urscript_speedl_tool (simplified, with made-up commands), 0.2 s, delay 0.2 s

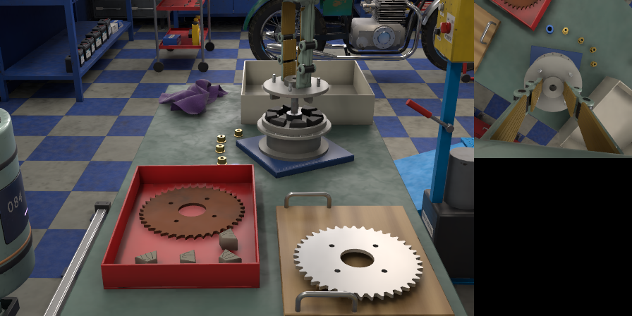R 125 370 1280, 0 100 0, -44 0 90, 51. Camera 561, 0 41 91, 100 1 0

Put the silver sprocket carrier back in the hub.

speedl(in_tool([0.003, 0.002, 0.052, 0.00, 0.00, -0.02]), a=5)
rq_move(193)
